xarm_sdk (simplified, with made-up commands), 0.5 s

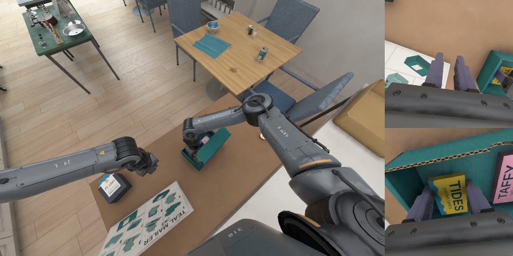R 389 -129 48, -13 -4 -99, 35 -94 -1, 57. L 383 120 191, 0 0 -100, 38 -92 0, 23. Base. Camera 214 -26 867, 38 -18 -91, -42 -91 0
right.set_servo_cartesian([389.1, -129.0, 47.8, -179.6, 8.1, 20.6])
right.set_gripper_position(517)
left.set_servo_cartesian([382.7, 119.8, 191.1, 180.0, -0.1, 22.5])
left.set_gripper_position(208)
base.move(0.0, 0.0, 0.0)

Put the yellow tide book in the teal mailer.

right.set_servo_cartesian([389.6, -129.5, 21.0, -179.5, 8.1, 20.2])
right.set_gripper_position(656)
left.set_servo_cartesian([382.8, 119.9, 190.8, 179.9, 0.0, 22.5])
base.move(0.0, -0.1, 0.0)
